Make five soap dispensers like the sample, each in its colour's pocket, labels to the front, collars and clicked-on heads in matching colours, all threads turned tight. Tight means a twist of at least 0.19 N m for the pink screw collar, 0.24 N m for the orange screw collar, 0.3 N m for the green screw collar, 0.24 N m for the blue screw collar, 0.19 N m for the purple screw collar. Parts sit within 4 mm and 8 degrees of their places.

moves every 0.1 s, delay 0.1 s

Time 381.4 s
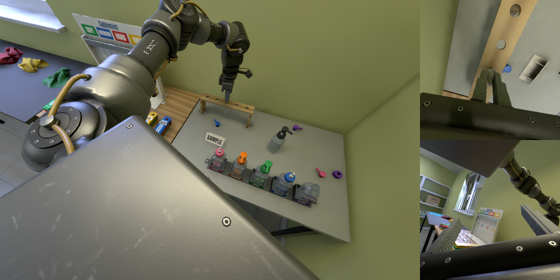C557 R485611281447450568583453530110e532641171 L522639405500600500475500403012e477544371 E543556

L500432499
L500445500
L500464500
L500482500
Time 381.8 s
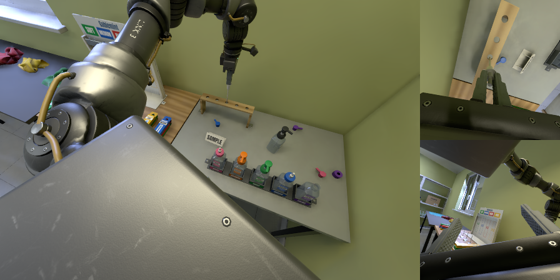C557 R485611281447450568583453529110e532641171 L522615405501600500475500403012e474529370 E543556

hold
hold
hold
B501500497
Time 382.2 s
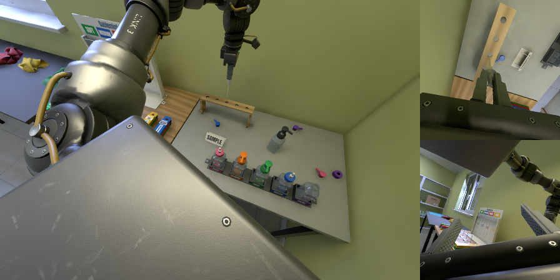C557 R485611281447450568583453530110e532641171 L522610405500600500475500403012e475527369 E543556

B504500487
B507500471
L503500500 B511499454
L505500500 B515499439
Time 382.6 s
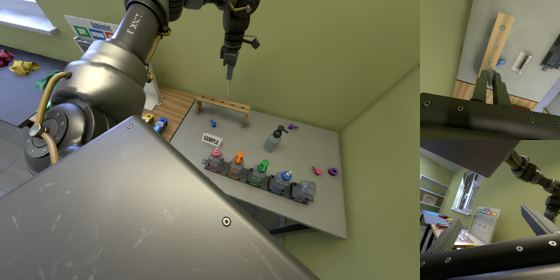C557 R485611281447450568583453529110e533641171 L522610405501600500475500403012e475527369 E543556

R503500500 L505500499 B518499429
B520498421
B520498416
R500499499 B521498416
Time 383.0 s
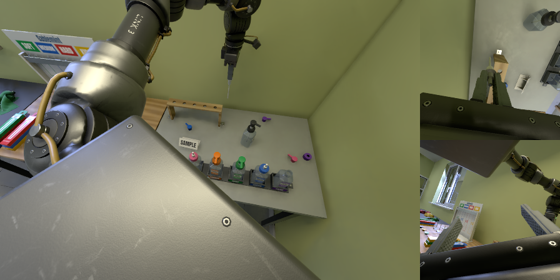C557 R485611281447450568583453530110e533641171 L523610405500600500475500403012e470527367 E543556

L501499499 B520498420
L500499499501500500500 B519498426
B516498436
B513499450
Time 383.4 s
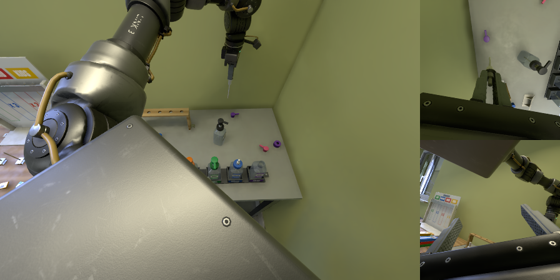C557 R485611281447450568583453530110e532641171 L523610405500600500475500403012e471527367 E543556

L497498500 B509499465
R498500499 L497499500 B505499482
L496499500
hold
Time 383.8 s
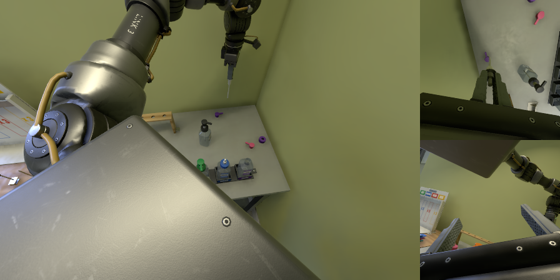C557 R485611281447450568583453530110e531641171 L522610405500600500475500403012e474527368 E543556

R498500500
L500500500
hold
hold
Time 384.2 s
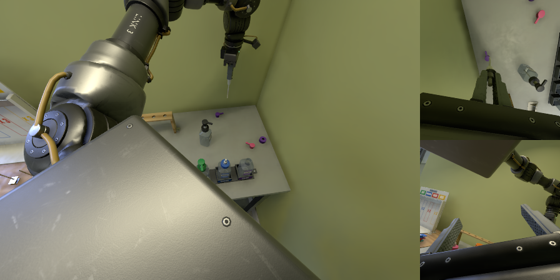C557 R485611281447450568583453530110e532641171 L522610405500600500475500403012e475527369 E543556

hold
L501500491500498500500
L504500480500495500500
L508500462500490500500e488495501
